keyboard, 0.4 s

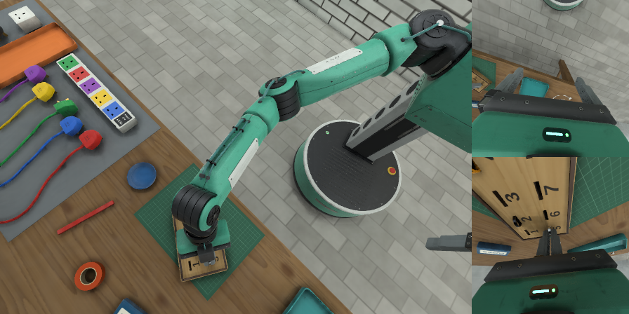R -14 617 -40, 11 86 -49, 97 0 23, 5. L 432 387 -36, 0 100 0, 83 0 -55, 110. Camera 660, 8 93 36, 100 -9 0

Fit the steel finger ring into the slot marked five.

R> d1 f2 x5
